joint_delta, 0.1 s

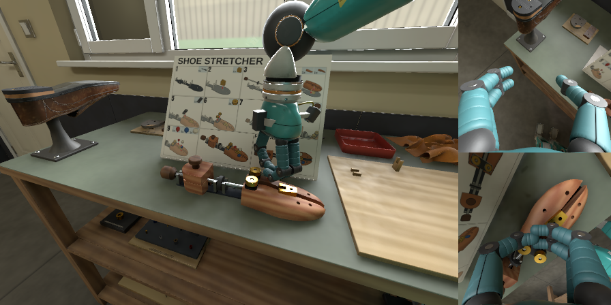R joints 103 50 -102 97 -86 63 51, 478 -129 51, 0 0 -100, -96 -27 0, 0, tips 0 -2 126, 12 2 128, -12 2 128. L joints 60 87 -31 126 -117 84 -21, 506 349 260, 60 16 -78, 26 -97 0, 69, tips 0 44 145, 12 -43 147, -12 -43 147. Torso joints 459. Base. Head -7 28. Camera 197 -11 254, 88 -11 -46, -12 -99 0

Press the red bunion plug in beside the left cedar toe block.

R493496497496495495500500t500497502i500501501m500501501 L501498499498500501499501t500500500i500500500m500500500 B500500500 E500500
